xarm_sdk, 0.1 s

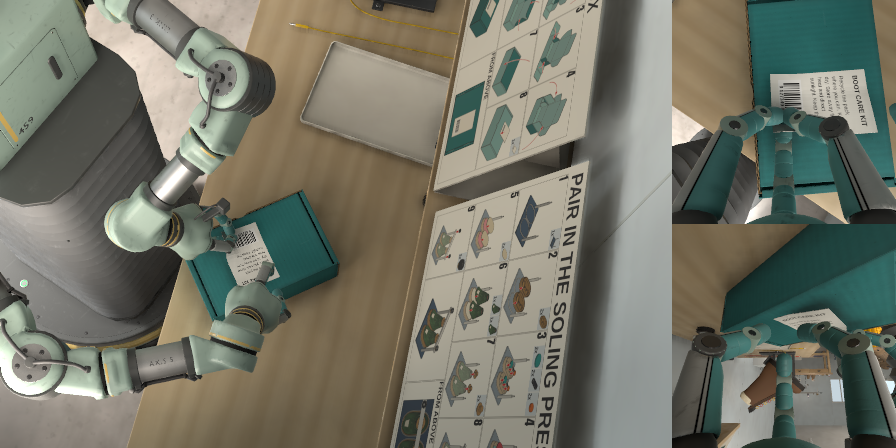R 552 -15 127, -21 61 -77, -94 9 33, 31, tips 0 -24 147, 20 12 147, -20 12 147. L 438 28 105, 35 48 -81, 94 -18 29, 0, tips 0 6 146, 7 -4 146, -8 -5 147. Base. Camera 842 -336 1593, -16 31 -94, 84 54 4
right.set_servo_cartesian([551.8, -14.8, 127.3, 156.9, 33.6, -108.8])
right.set_gripper_position(187)
right.move_thumb(0.0, -23.8, 146.6)
right.move_index(20.5, 11.8, 146.6)
right.move_middle(-20.2, 11.9, 146.6)
left.set_servo_cartesian([438.3, 28.1, 105.0, 160.1, -30.7, 89.4])
left.set_gripper_position(0)
left.move_thumb(0.0, 6.0, 146.5)
left.move_index(6.6, -4.2, 146.3)
left.move_middle(-8.0, -5.1, 146.9)
base.move(0.0, 0.0, 0.0)

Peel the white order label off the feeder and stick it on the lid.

right.set_servo_cartesian([525.9, 14.9, 119.0, 157.0, 34.1, -110.7])
right.set_gripper_position(189)
right.move_thumb(0.0, -23.6, 146.7)
right.move_index(20.9, 11.9, 146.7)
right.move_middle(-20.5, 12.2, 146.7)
left.set_servo_cartesian([438.5, 28.3, 105.0, 160.1, -30.7, 89.4])
left.move_thumb(0.0, 0.8, 143.6)
left.move_index(1.4, -1.3, 143.2)
left.move_middle(-1.8, -1.2, 142.8)
